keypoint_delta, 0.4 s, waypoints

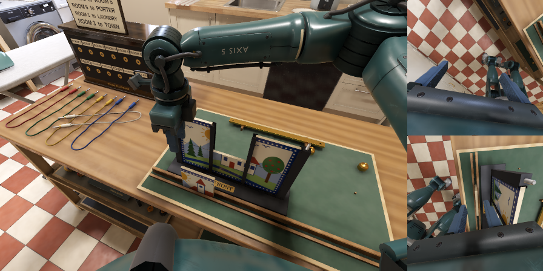R -61 335 319, 0 100 0, 24 0 97, 35. L -420 203 129, 0 100 0, 98 0 19, 110. Base. Head -11 45. Camera 1337, 0 71 71, 100 0 0

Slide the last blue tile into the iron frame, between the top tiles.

R535568490494500502509500497 L500500500500500500500500500 B500500500 E501500
